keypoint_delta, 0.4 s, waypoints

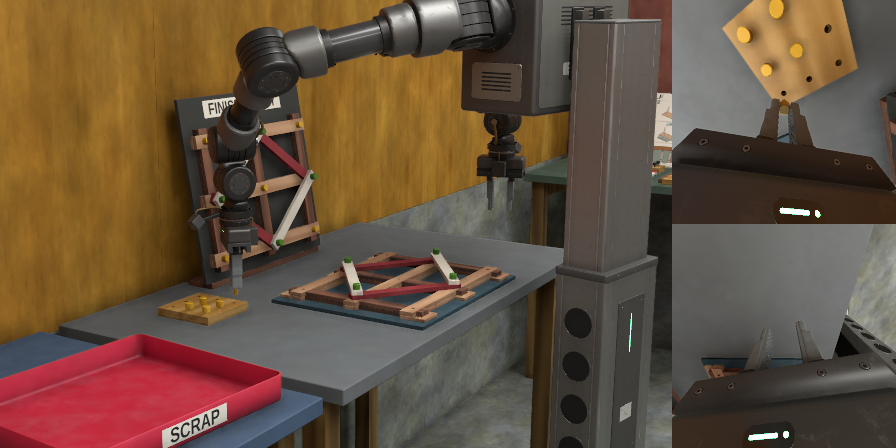R 400 499 2540, 0 100 0, 95 0 -32, 33. L -204 571 2094, 0 100 0, -24 0 97, 14. Base. Camera 1432, 0 21 98, 100 0 0

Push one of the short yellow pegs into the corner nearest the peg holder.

R501500500499501500499501500 L577467539503499485496499513 B500500500
